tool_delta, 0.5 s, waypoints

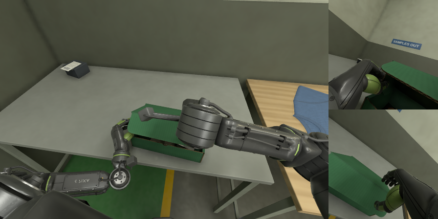R 72 368 292, 4 98 18, 21 -19 96, 60, tips 15 9 124, 21 85 125, 4 84 125, -13 84 121, -28 87 110. L -126 469 387, 45 16 88, 72 52 -46, 0, tips 19 -39 124, 20 -54 126, 5 -46 123, -12 -49 120, -27 -48 109. Base. Head 21 46. Camera 596, 0 72 70, 100 0 0

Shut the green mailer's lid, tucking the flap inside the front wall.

R592497525499500499500t500500500i500500500m500500500r500500500l499499500 L499500500500500501500t489479491i500517493m500502499r500500500l500500500 B500500500
